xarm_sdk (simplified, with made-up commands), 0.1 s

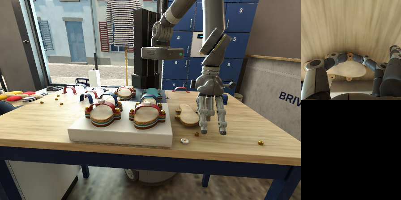R 562 -309 20, 3 -4 -100, 66 -75 5, 14, tips 0 -22 158, 30 115 165, 0 16 160, -30 113 167. Base. Camera 757 -825 284, -65 67 -36, 71 70 3
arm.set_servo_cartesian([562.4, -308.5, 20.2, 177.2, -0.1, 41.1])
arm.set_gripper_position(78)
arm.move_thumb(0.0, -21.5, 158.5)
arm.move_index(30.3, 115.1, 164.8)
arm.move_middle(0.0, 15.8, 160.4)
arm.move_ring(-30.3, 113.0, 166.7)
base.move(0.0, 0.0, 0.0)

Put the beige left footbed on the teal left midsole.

arm.set_servo_cartesian([556.2, -307.8, 52.9, 177.2, -0.1, 41.1])
arm.set_gripper_position(0)
arm.move_thumb(0.0, -13.0, 154.0)
arm.move_index(30.3, 110.4, 167.5)
arm.move_middle(0.0, 3.8, 154.4)
arm.move_ring(-30.3, 116.1, 164.6)
base.move(0.1, 0.0, 0.0)
